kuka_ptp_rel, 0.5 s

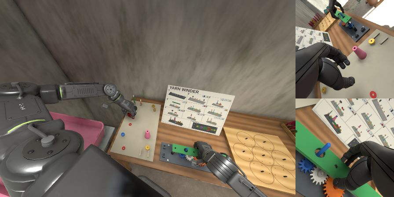R joints 28 47 -65 129 13 -74 55, 396 -113 113, 1 -4 -100, 95 31 0, 37, tips 13 14 105, 20 63 105, 5 63 105, -8 35 47, -18 35 43. L joints 63 86 -86 113 115 -49 -68, 377 317 180, -1 0 -100, -24 97 0, 26, tips 12 -20 104, 20 -58 105, 6 -59 106, -9 -34 56, -18 -33 50. Torso joints 807. Base. Camera 123 41 698, 61 34 -72, 49 -87 0

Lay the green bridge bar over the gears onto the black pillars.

R: PTP_REL {A1 -1.15, A2 -0.51, A3 -0.40, A4 -2.14, A5 -1.51, A6 2.05, A7 0.08}
R: GRIP(21.6)
L: GRIP(26.2)
